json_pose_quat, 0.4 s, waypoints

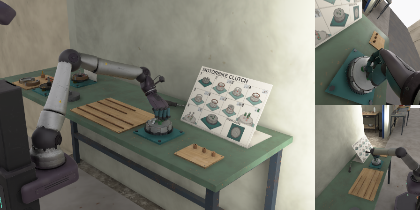R 586 -134 57, 1 0 -100, -2 -100 0, 0, tips 12 43 101, 20 52 104, 6 45 63, -10 43 56, -22 42 51. Base. Camera -634 -1314 787, 66 66 -36, 70 -71 0
{"arm": {"position": [0.586, -0.134, 0.057], "rotation": [0.002, -1.000, 0.010, -0.003], "gripper": 0.000, "thumb": [0.012, 0.043, 0.101], "index": [0.020, 0.052, 0.104], "middle": [0.006, 0.045, 0.063], "ring": [-0.010, 0.043, 0.056], "little": [-0.022, 0.042, 0.051]}, "base": [0.000, 0.000, 0.000]}

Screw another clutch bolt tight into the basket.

{"arm": {"position": [0.590, -0.127, 0.048], "rotation": [0.001, -0.966, 0.259, 0.000], "thumb": [0.019, 0.055, 0.096], "index": [0.022, 0.039, 0.098], "middle": [0.006, 0.044, 0.063]}}
